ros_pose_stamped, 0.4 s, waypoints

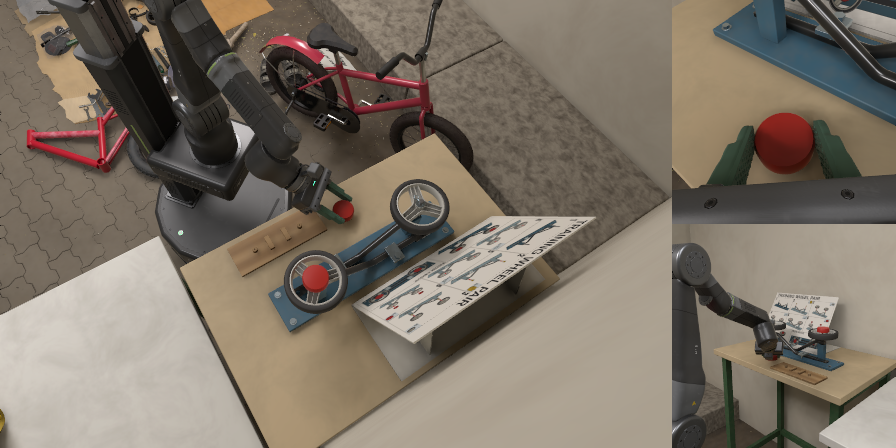R 555 -171 30, 81 5 -59, 6 -100 0, 51. Camera 688 -628 964, -13 40 -91, 93 36 3
pose: {position: {x: 0.5547, y: -0.1708, z: 0.0304}, orientation: {x: -0.891, y: -0.027, z: -0.453, w: 0.016}}
gripper: {position: 0.0513}

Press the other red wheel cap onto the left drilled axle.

pose: {position: {x: 0.6250, y: -0.1406, z: 0.1672}, orientation: {x: -0.891, y: -0.028, z: -0.454, w: 0.015}}
gripper: {position: 0.0416}
